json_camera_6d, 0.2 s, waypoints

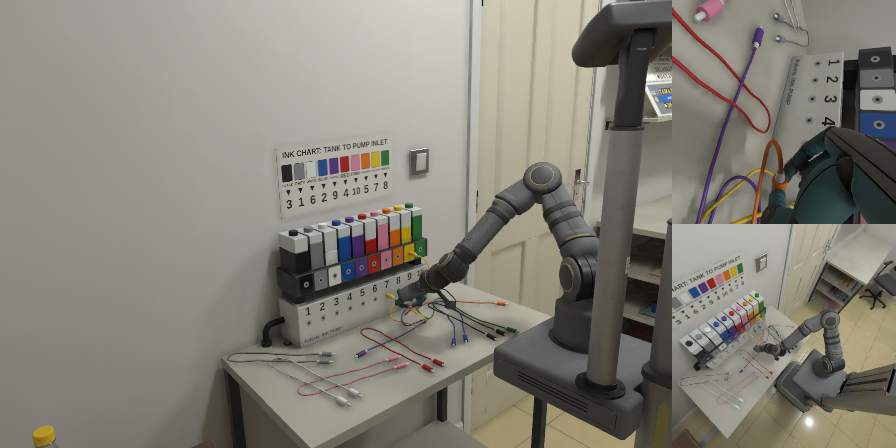R 211 237 1424, 8 59 80, -100 4 6, 3, tips 14 28 91, 15 48 92, 6 37 53. Base. Camera 696, -5 -96 -26
{"arm": {"position": [0.211, 0.237, 1.424], "rotation": [-0.002, 0.806, -0.592, -0.997, 0.044, 0.063], "gripper": 0.003, "thumb": [0.014, 0.028, 0.091], "index": [0.015, 0.048, 0.092], "middle": [0.006, 0.037, 0.053]}, "base": [0.000, 0.000, 0.000]}

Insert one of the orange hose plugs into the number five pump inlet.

{"arm": {"position": [0.166, 0.245, 1.424], "rotation": [0.266, 0.770, -0.580, -0.954, 0.125, -0.272], "gripper": 0.000, "thumb": [0.017, 0.041, 0.083], "index": [0.018, 0.036, 0.084], "middle": [0.006, 0.038, 0.053]}, "base": [0.000, 0.000, 0.000]}
